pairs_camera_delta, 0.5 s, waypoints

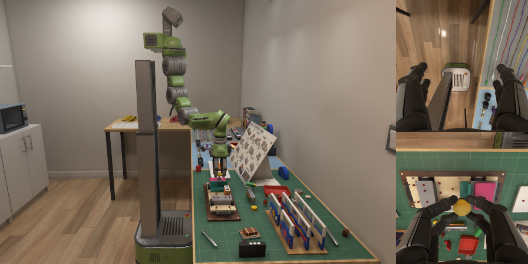R 100 193 1231, 0 97 25, -6 -25 97, 14, tips 19 -15 146, 18 15 146, -18 16 146, -18 -16 146. L -172 -159 2336, 0 97 23, 100 -1 4, 126, tips 18 74 147, 18 -74 147, -18 -74 147, -18 74 147. Base. Camera 1407, 0 -97 -24

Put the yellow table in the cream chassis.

R: position x=-16 y=+47 z=-21 rotation rx=-0.6 ry=+1.3 rz=+0.5 grip=-1 thumb thumb_x=-1 thumb_y=+1 thumb_z=+0 index index_x=+1 index_y=+0 index_z=+0 middle middle_x=+1 middle_y=-1 middle_z=+0 ring ring_x=+1 ring_y=+0 ring_z=+0 | L: position x=+0 y=+0 z=+0 | base forward=+0 left=+0 turn_left=+0.0
